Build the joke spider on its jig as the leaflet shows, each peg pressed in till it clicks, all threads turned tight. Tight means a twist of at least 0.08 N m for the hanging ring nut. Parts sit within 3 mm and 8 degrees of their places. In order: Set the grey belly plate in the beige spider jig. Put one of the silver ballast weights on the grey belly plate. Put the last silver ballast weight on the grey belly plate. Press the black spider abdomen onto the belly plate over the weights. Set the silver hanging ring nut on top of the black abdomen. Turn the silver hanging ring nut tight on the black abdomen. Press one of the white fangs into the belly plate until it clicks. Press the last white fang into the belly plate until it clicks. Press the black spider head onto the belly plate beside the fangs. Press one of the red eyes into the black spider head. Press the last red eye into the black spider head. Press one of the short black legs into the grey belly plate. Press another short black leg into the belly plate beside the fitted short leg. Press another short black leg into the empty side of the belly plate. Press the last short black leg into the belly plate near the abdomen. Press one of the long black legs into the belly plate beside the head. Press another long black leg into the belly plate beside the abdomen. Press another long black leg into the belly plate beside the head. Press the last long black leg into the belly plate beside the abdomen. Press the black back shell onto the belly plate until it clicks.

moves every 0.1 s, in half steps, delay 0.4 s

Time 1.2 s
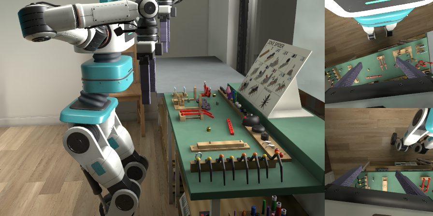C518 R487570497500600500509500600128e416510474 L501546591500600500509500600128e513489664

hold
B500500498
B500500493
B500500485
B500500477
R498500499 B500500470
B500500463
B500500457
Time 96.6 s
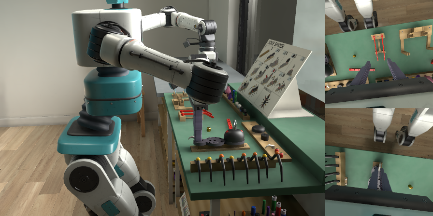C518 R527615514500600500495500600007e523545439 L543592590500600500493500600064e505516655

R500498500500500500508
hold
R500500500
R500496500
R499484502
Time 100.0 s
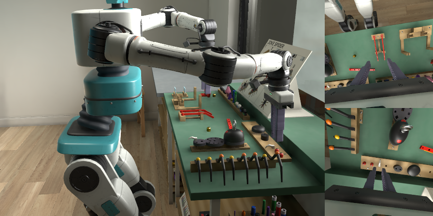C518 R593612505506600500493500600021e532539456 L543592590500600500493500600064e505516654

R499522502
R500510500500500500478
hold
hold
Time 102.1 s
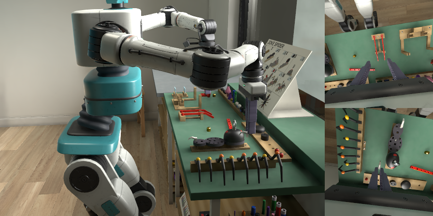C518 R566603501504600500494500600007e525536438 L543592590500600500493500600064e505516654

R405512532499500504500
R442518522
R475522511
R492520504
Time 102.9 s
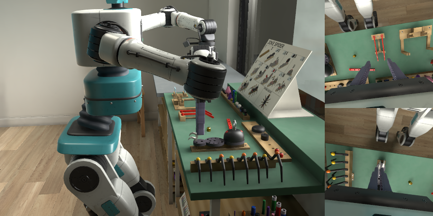C518 R528607510500600500494500600007e522541435 L543592590500600500493500600064e505516654

hold
R500500500
hold
hold
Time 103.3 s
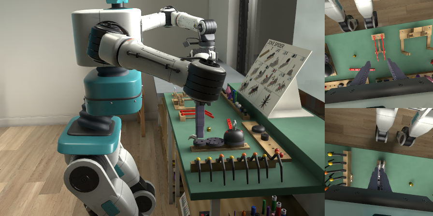C518 R528610510500600500494500600007e522543435 L543592590500600500493500600064e505516654

R500502500500502500500
hold
R500506500500502500500
R500510500
R500510500
R500508500
hold
R500502500
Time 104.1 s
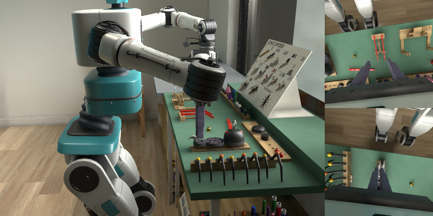C518 R528610510500600500495500600007e522543435 L543592590500600500493500600064e505516654

hold
hold
R500500500500500500510
R500500500500500500506
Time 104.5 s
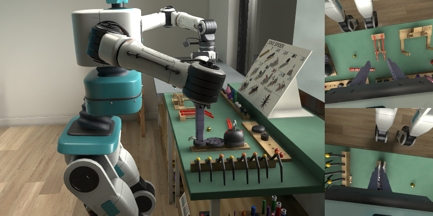C518 R528612510500600500495500600007e521544435 L543592590500600500493500600064e505516654

hold
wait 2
R500496500
R498492499502500501486
R498492499502498501500
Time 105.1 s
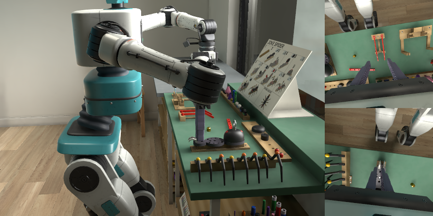C518 R528612510500600500495500600013e521544435 L543592590500600500493500600064e505516654

R501492498
hold
hold
hold
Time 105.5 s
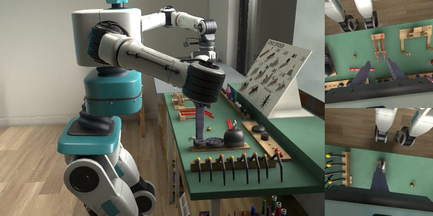C518 R528611510500600501495499600000e521544435 L543592590500600500493500600064e505516654

R500502500
R500508500498500499500e503496502
R500512500
R500510500
R498512499
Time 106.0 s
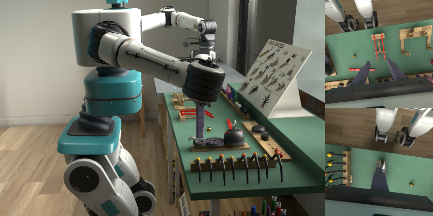C518 R528610510500600501494499600000e521543434 L543592590500600500493500600064e505516654

R498514499
R498518499
R498522499
R498526499
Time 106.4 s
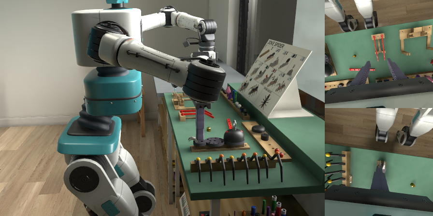C518 R528612510500600500494500600000e521543435 L543591590500600500493500600064e505516654

R498532499
R498536499
R500502500
hold
hold
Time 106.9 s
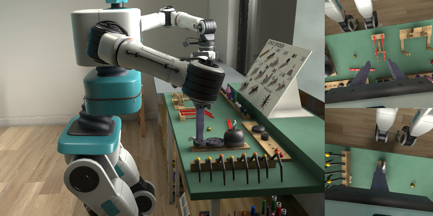C518 R528612510501600500494500600000e521543435 L543591590500600500493500600064e505516654

hold
hold
hold
R496490499
